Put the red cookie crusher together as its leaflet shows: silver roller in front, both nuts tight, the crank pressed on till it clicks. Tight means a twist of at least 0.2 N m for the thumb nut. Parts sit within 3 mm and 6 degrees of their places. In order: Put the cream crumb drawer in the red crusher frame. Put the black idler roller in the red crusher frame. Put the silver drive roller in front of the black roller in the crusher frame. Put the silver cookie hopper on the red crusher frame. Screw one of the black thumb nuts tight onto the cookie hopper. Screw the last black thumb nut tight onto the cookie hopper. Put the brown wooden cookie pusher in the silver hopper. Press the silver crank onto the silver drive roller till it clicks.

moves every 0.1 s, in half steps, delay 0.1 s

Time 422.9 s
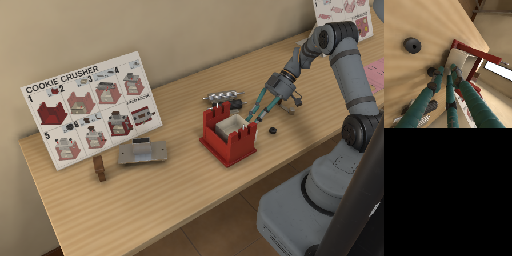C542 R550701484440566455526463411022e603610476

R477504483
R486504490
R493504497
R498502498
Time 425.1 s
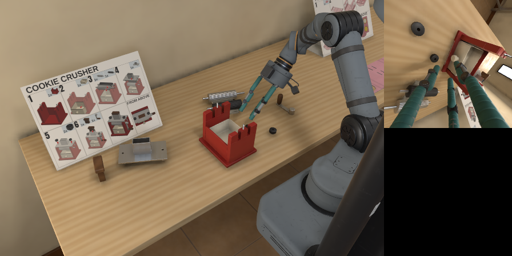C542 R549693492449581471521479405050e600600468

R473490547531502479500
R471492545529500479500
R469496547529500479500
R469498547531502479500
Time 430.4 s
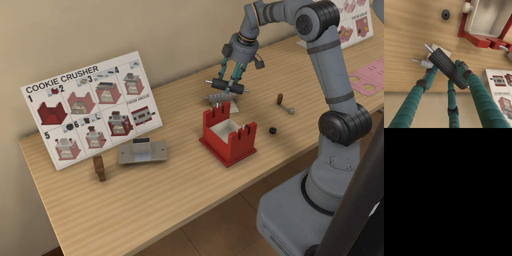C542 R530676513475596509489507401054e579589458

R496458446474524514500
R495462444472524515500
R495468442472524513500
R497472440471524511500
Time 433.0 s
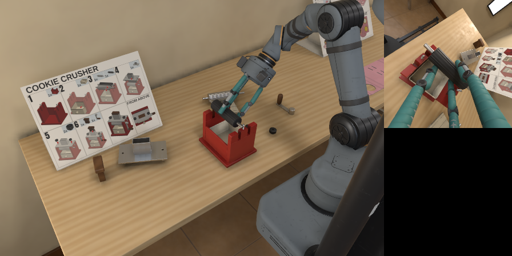C542 R526674467442571460441429460054e591587454

R498514498
R500514500
R502512500
R502510498
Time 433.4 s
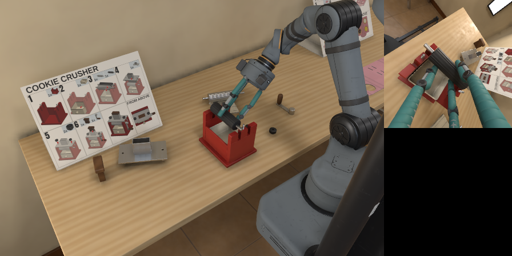C542 R526677466442570460442429460054e590588455

hold
R500500500
hold
hold
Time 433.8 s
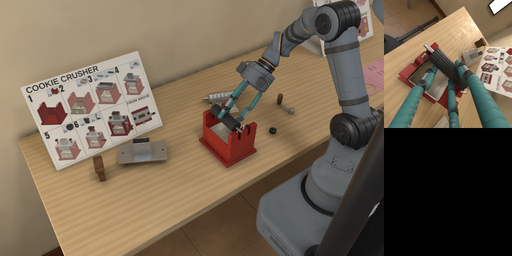C542 R526678466442571460442429460054e590588456

R500512500
R500524498
R500532500
R502534500
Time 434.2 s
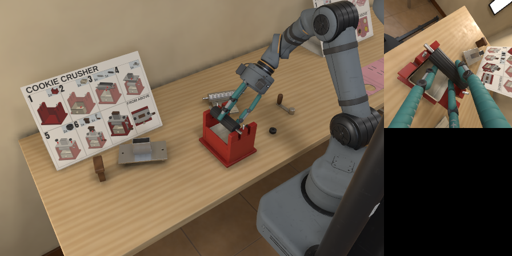C542 R526681466442570460442429460054e589589457

R500530498
R502522500
R502512500
hold
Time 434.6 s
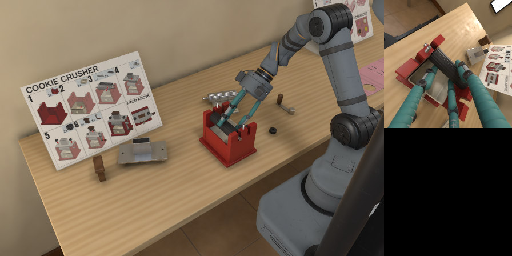C542 R526688466441570460442429460054e588592460

hold
R500500500500500500515
R500500500500498500509
hold
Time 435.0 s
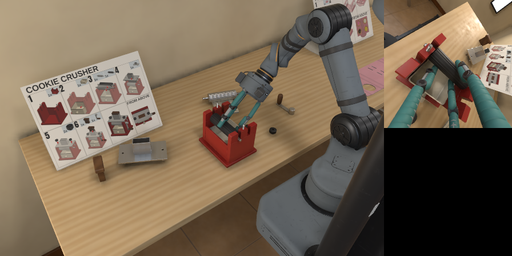C542 R526688466442570460442429460055e587593461

R500500500500500500500
hold
hold
hold
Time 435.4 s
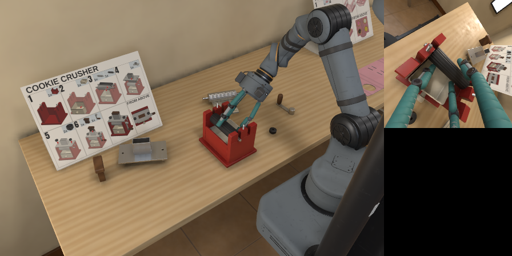C542 R526688466442570459442429460064e587593461

hold
hold
hold
R514482510
R530462522
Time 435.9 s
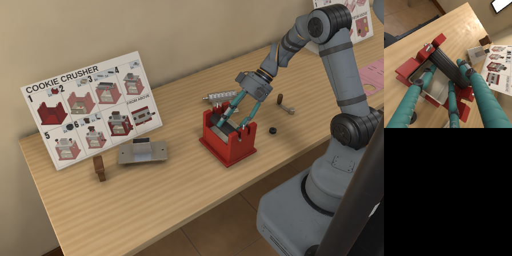C542 R526688466442570459442429460063e587593461

R548444533
R557432542
R556434548501506494500
R545448554502512488507
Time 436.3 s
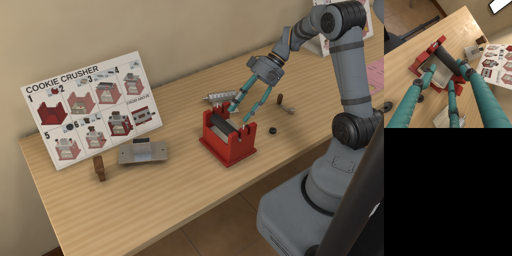C542 R536675474442571460442429460063e595589458

R524472563505518481500
R503496572506522475500
R490512577508526474500
R484520575510528474500
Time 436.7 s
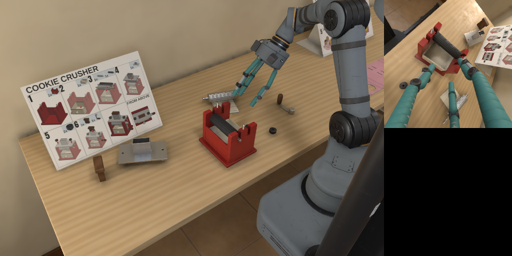C542 R541671488448581471426441467070e596587457

R483524573512530476500
R483526573513530478500
R481528572513530478500
R479530572515532477500
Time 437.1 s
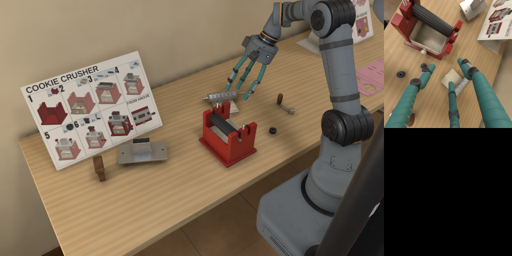C542 R537676503459590487412457480070e589588461

R477532570517532479500
R476534569517532481500e460518514
R478536568518532483500e458518515
R480538566518532485500e452518516
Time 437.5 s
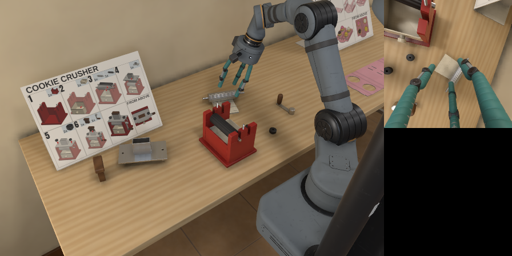C542 R533683518473596505404473498070e579591464

R478540564518532485500
R479542560520530485500
R483540549518526487500
R486538539517522491500
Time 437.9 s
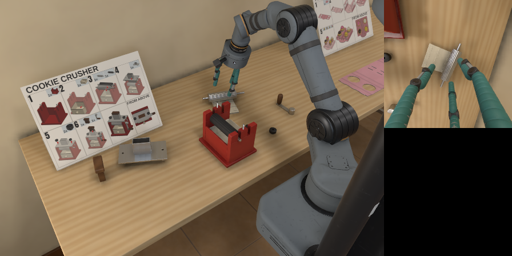C542 R529691531486597521403483517070e569596468

R490528526513516494500
R494520513510510496500
hold
R498504500
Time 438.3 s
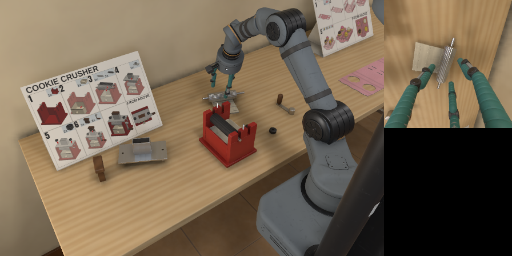C542 R528697536493595529405485526070e562599470

hold
hold
hold
R499514504
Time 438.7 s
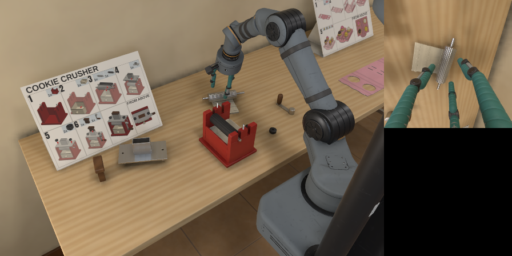C542 R528697536493595530405485526070e562599470

R500530510
R498538512500500498500
R498536512
R497530509
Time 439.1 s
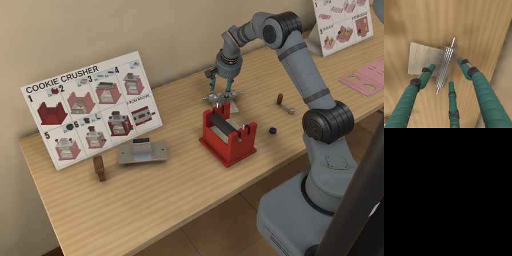C542 R527703538494595529405486526070e560603472

R499520506
R499510504
hold
hold
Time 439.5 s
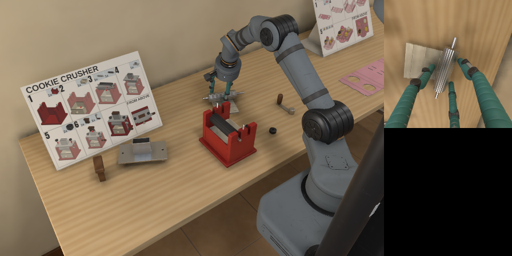C542 R527707539494595529405486526070e559606474

R500502502500500500474
hold
hold
hold
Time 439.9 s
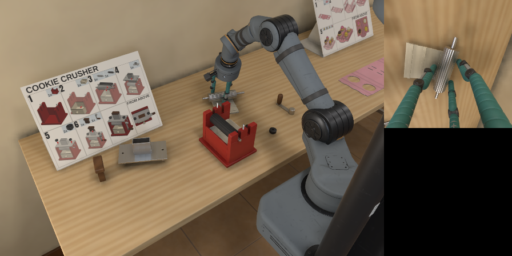C542 R527707539494595529405486526058e559606475

hold
hold
R500498498
R500486500
